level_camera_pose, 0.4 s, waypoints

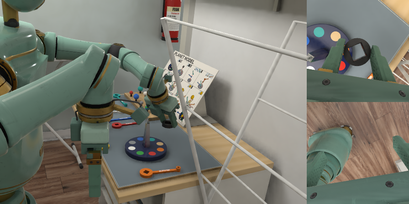R -91 356 515, 0 100 0, 15 0 -99, 110. L 86 451 981, 34 87 36, 75 -2 -66, 42. Base. Camera 601, 2 36 93, 100 -7 0
R477589379500600500515500401110 L521613495534587536575498434042 B500500500

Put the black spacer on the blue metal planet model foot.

L503607502511587549597500478032
